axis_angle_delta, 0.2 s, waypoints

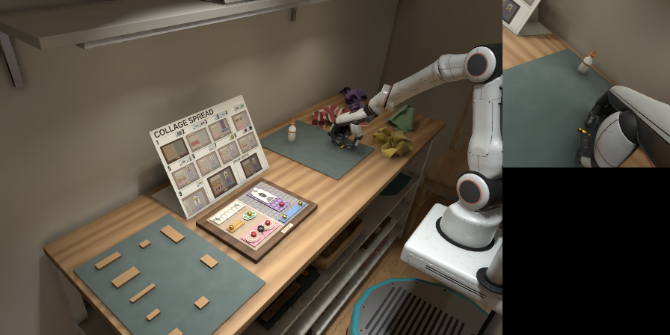R 610 -184 10, 0 0 -100, 100 5 0, 3, tips 24 49 154, 26 85 157, 9 61 106, -14 57 94, -30 55 85. Base. Camera 9 1129 790, 54 -64 -54, -75 -66 3

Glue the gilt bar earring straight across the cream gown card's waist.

position: 0.0 0.0 -0.1; rotation: -0.04 -0.85 -0.52 0.1; gripper: 0.3; thumb: 0.0 -0.1 0.0; index: 0.0 0.0 0.0; middle: 0.0 0.0 0.0; ring: 0.0 0.0 0.0; little: 0.0 0.0 0.0
base: 0.0 0.0 0.0
